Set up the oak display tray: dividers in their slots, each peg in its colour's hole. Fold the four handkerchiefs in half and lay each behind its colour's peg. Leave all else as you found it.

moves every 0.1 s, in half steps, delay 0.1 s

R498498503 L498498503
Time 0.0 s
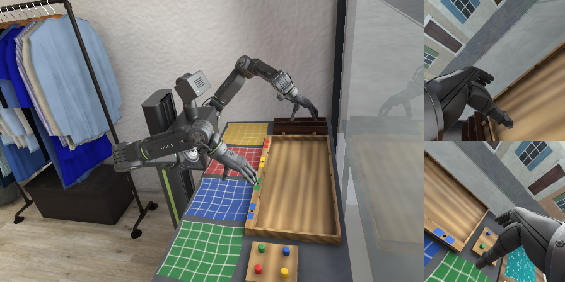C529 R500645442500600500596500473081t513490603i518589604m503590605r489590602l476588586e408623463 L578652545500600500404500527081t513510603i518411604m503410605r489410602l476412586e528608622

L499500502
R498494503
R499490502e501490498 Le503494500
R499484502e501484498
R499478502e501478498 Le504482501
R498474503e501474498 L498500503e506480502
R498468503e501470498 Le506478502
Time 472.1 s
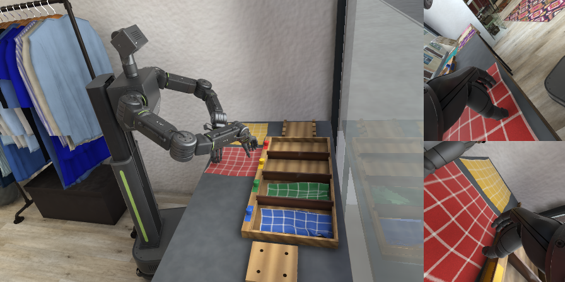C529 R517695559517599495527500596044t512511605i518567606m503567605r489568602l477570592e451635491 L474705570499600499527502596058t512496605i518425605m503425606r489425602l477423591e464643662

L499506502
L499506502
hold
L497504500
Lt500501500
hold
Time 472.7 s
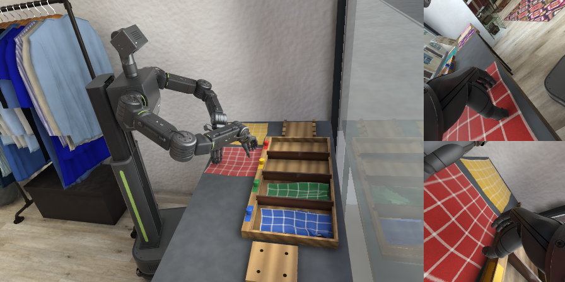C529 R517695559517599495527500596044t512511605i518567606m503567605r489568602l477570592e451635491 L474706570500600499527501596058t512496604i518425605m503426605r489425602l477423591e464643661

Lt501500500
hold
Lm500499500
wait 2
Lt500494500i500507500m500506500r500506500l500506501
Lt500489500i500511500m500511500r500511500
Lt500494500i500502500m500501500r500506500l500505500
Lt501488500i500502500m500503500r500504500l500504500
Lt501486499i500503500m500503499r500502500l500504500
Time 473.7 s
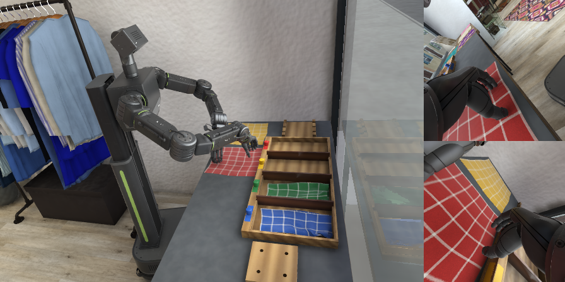C529 R517695559517599495527500596044t512511605i518567606m503567605r489568602l477570592e451635491 L474706570500600499527501596051t512494604i518432605m504429605r489433602l477431592e464643661

L497504500
Lt501487499i500503500r500502500l500502500
Lt501487499i500504500m500503500r500503500l500503500
Lt501487499m500503500r500503500l500503500
Li500504499m500503500r500503500l500503500
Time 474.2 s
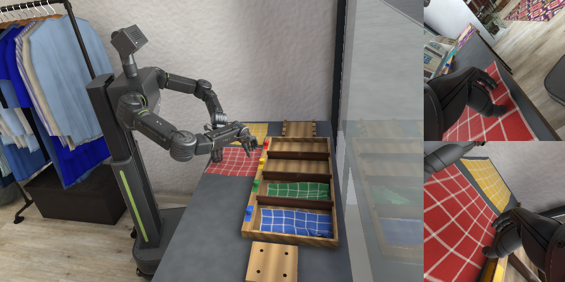C529 R517695559517599495527500596044t512511605i518567606m503567605r489568602l477570592e451635491 L475706571500600499527501596038t512486604i517436605m504435605r489437602l477436592e464643661

Lt501489499i500505499m500503500r500503500l500503500
Lm500503500r500503500l500503500
Lt500500501i500497501m500500501r500497500l500497500
Lt500501500
hold
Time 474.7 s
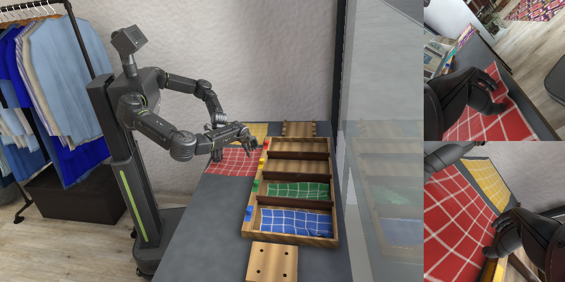C529 R517695559517599495527500596044t512511605i518567606m503567605r489568602l477570592e451635491 L475706570500600499527501596036t512486605i517438605m504437605r489437602l477436592e464643661

hold
hold
L499500502500500500500t500498500
hold
Li500499500
Li500499500
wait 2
L497502500503500500500t501498500m499499499
L497502500504500498500
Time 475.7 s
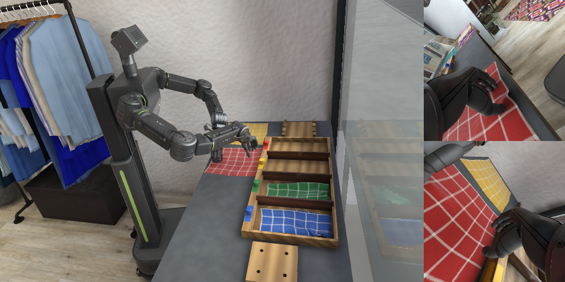C529 R517695559517599495527500596044t512511605i518567606m503567605r489568602l477570592e451635491 L475706570500600499527501596037t513485604i518436605m503436605r489436602l477435592e464643661

L497504500507500497500
Lm500500501
hold
Lt499501500
Lm501501500
Lt499498500i500503500m501504500r500503500l500503500
Lt500496500i500502500m501501500r500506500l500505500
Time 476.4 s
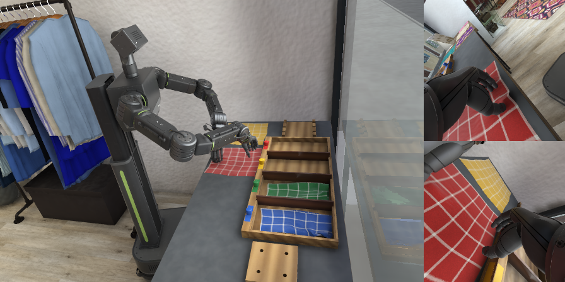C529 R517695559517599495527500596044t512511605i518567606m503567605r489568602l477570592e451635491 L475706570501600502527498596035t512484604i518437605m503436605r489437602l477435592e464642660

L499504504t501491499i500504500m500502500
Lt501489498i500506499m500503499r500504500l500504500
Li500507499
L498504506t500494499m500503500r500502500l500503500
Li500508499m500502500r500502500
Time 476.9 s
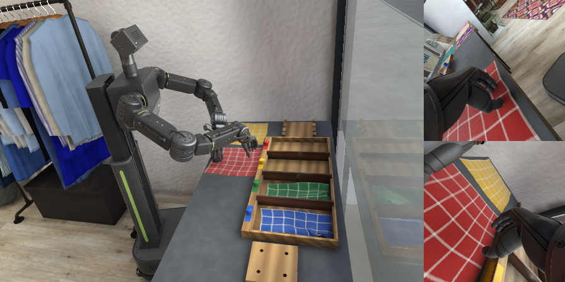C529 R517695558517599496527500596044t512511605i518567606m503567605r489568602l477570592e451635491 L474706570500600502527498596020t513472603i518438605m504440605r489443602l477442592e464642660

L500504507t500498500m500502500r500502500l500502500
Lt500498500i500508499m500502500r500502500l500502500
Li500508499m500502500r500502500
Lr500502500l500502500
Lt500501500r500502500
Lt500503501i500506500l500502500
